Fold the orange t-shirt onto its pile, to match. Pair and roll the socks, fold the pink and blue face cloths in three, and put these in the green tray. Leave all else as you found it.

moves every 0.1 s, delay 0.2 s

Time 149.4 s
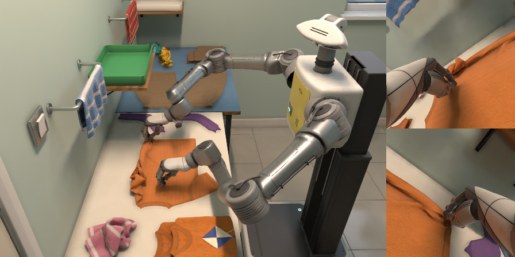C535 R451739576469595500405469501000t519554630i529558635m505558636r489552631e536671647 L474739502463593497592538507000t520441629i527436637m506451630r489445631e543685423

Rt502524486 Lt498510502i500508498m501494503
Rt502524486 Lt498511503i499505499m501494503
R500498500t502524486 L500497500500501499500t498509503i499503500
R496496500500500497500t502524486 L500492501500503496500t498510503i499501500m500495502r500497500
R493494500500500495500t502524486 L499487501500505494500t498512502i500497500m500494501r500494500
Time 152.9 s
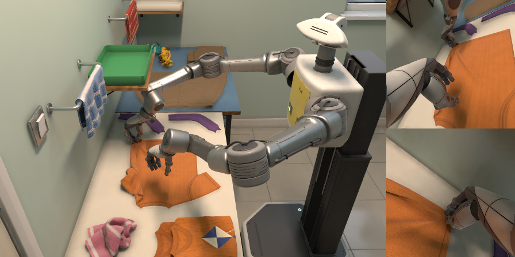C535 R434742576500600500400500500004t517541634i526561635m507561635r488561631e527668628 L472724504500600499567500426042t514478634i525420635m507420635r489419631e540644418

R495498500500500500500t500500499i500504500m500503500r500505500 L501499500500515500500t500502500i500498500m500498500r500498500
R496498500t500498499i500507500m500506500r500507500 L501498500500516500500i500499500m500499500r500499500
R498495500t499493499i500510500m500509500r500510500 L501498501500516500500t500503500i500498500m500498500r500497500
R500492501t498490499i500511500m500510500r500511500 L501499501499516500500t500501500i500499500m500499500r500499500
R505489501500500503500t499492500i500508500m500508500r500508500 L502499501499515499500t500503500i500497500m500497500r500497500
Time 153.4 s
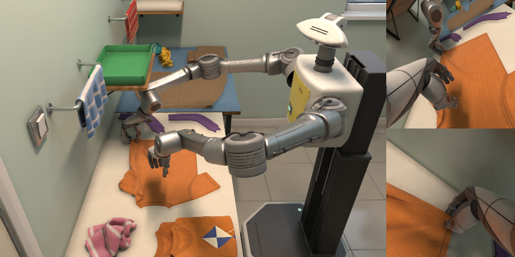C535 R431742576500600500400500500018t516533634i525568635m507568635r488568631e526669625 L472724503499600500543500410047t513481634i525418635m507418635r489417631e538639421

R510488500500500506500 L502499501500515499500
R510491500500500506500 L502499501500510500500
hold
R502499500 L501499500500501500500
hold
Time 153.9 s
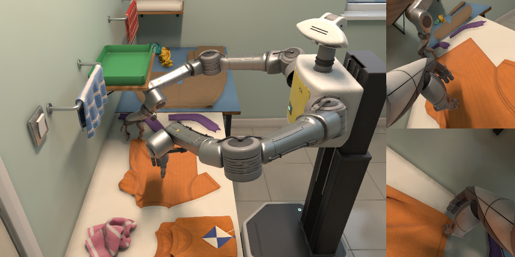C535 R433737576493600500400493500037t514524634i525577635m507577635r488578631e527666630 L472724504500600500522500402053t513483634i525415635m507415635r489414631e537644423

hold
R521498501500498504500t500501500m500499500r500499500
R541497502500495507500t500504500i500499500r500498500
R551496503500494509500t501513497i499494499m500497499
R550495502499493509500t500501500i500498500m500498500
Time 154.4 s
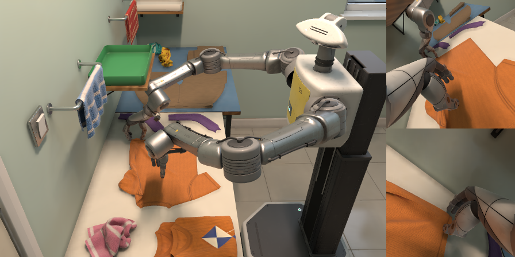C535 R438737576489599500401489499037t514525634i525577635m507577635r488577631e528665633 L472724504500600500521500402053t513484634i525415635m507415635r489414631e537644423

R545495504499490506500t500506499i500497500m500498500
R538493506499487503500t499494502i501501501m500500501
R535491508499485501500t499496501
R535490508499484501500
R535489508499484501500
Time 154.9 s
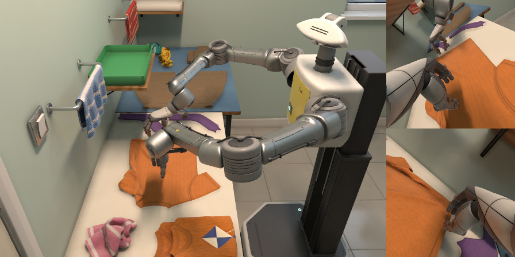C535 R460734578477597496404477481029t515530634i525574635m507575635r488576631e539662653 L472724504500600500521500402053t513484634i525415635m507415635r489414631e537644423

R535490508499484502500
R534490508499484502500
R534490508499483501500
R534490508499484501500
R532490507499485501500
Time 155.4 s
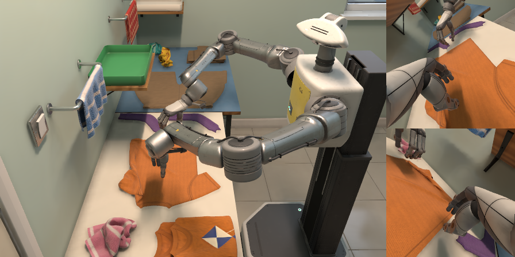C535 R477729582476596488415473456032t515526634i525575636m507575635r488576631e552655667 L472724504500600500521500402053t513484634i525415635m507415635r489414631e536644423

R521493504499490501500
hold
R502500499
hold
hold
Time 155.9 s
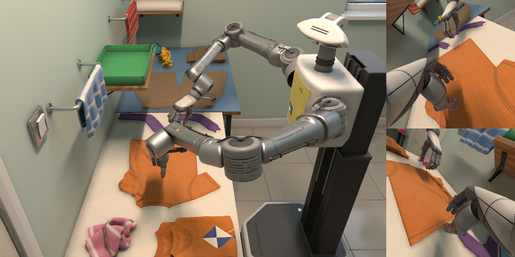C535 R488726584477596483424471442032t515526634i525575636m507575635r488576631e560647674 L472724504500600500521500402053t513484634i525415635m507415635r489414631e536644423

hold
R502499499
R502499499
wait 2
R502499499
R503499497498501498500
R505499494496502496500
R507499490493504493500
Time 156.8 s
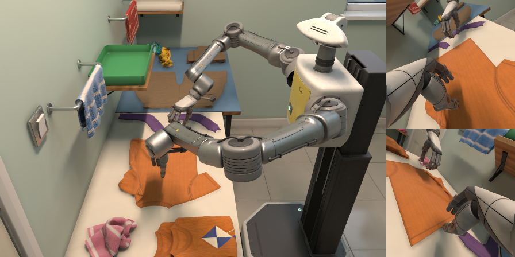C535 R488726584477596483424471442032t515526634i525575636m507575635r488576631e560646674 L472724504500600500521500402053t513484634i525415635m507415635r489414631e536644423

R509498486489506490500
R510496483486508487500
R511493479483509484500
R512491476480511481500
R512488474477514477500e496512497
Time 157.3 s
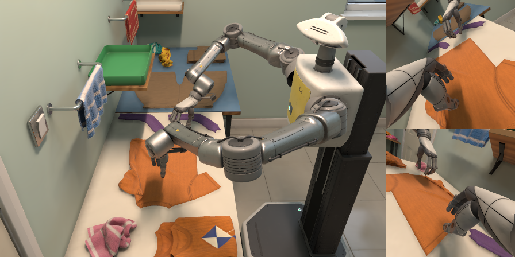C535 R492725577489594469415475453032t515526634i525575636m507575635r488576631e559648673 L472724504500600500521500402053t513484634i525415635m507415635r489414631e536644423

R511485472475516474500
R508481471473517472500
R504477472471518470500
R499474474469520467500
R493472477468522464500e494516494
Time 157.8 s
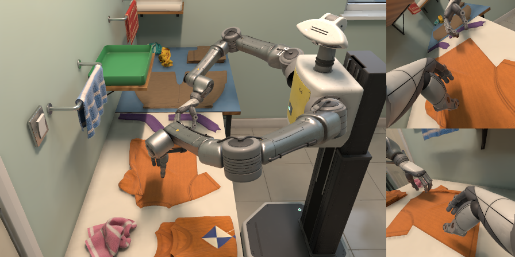C535 R497718562513572432401502483032t515526634i525575636m507575635r488576631e557653672 L472724504500600500521500402053t513484634i525415635m507415635r489414631e536645423

R486472481467524461500e494516494
R480472486466525459500e496520495
R474475492465526458500e497523495
R469481499465526456500e498524495
R465486505464527453500
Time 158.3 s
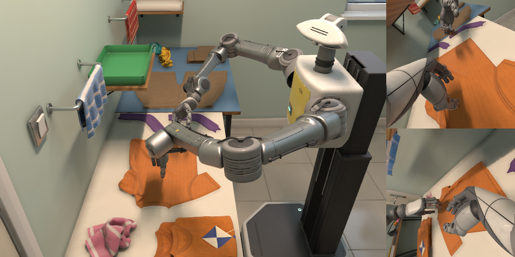C535 R491701550506512401422562503032t515526634i525575636m507575635r488576631e555660670 L472724504500600500521500402053t513484634i525415635m507415635r489414631e537645423

R465491508464527451500
R469496508463527450500
R475501507463526449500
R482507505464525447500
R489516503465524445500
